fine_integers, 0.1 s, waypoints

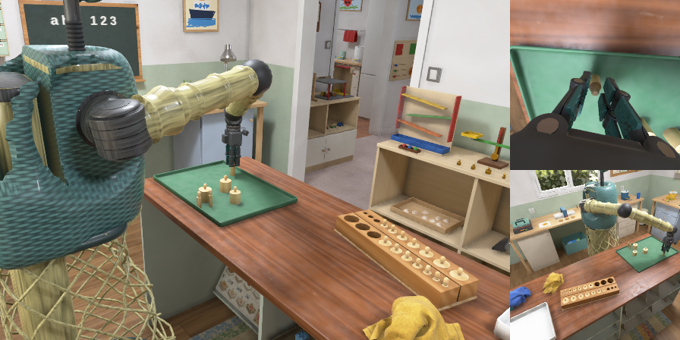R 744 297 73, 0 -1 -100, -21 -98 1, 24. Base. Camera -284 -1191 727, 57 74 -36, 80 -60 3
74432,29669,7281,31152,-3296,-56,2398,0,0,0

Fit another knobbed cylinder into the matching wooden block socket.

74427,29670,7287,31235,-3223,-68,1,29,2,-11
